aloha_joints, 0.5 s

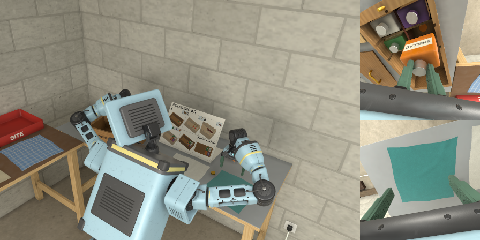R joints 145 66 -81 116 112 -112 55, 411 -329 193, 0 0 -100, 1 100 0, 110. L joints 158 74 -97 109 87 -116 96, 444 478 205, 13 31 -94, -92 40 1, 26. Torso joints 328. Base. Camera -798 -701 1137, 76 45 -48, 53 -84 6
[2.754, 1.291, -1.702, 1.902, 1.523, -2.018, 1.672, 0.24, 2.527, 1.150, -1.418, 2.024, 1.954, -1.948, 0.967, 1.00, 0.328, 0.000, 0.000, 0.000]

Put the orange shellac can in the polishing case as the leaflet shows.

[2.714, 1.305, -1.710, 1.936, 1.505, -1.979, 1.697, 0.00, 2.527, 1.150, -1.418, 2.025, 1.954, -1.948, 0.967, 1.00, 0.328, 0.000, 0.000, 0.000]
